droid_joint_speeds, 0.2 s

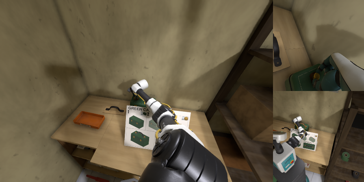R joints 23 48 61 38 -56 8, 474 -659 949, -1 -1 -100, 88 -47 0, 6, tips 15 32 124, 16 62 125, 7 44 66, -10 42 59, -22 40 54. Torso joints 451. Base. Head -54 37. Camera 42 -79 1568, 46 -65 -60, -81 -58 0

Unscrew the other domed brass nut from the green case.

[0.16, 0.02, -0.20, 0.32, -0.04, -0.60, 1.00, 0.000, 0.000, 0.000, 0.000, 0.000, 0.000, 0.000, 0.000, 0.000, 0.000, 0.000, 0.000, 0.000, 0.000, 0.000, 0.000, 0.000, 0.000, 0.00, 0.00, 0.00]
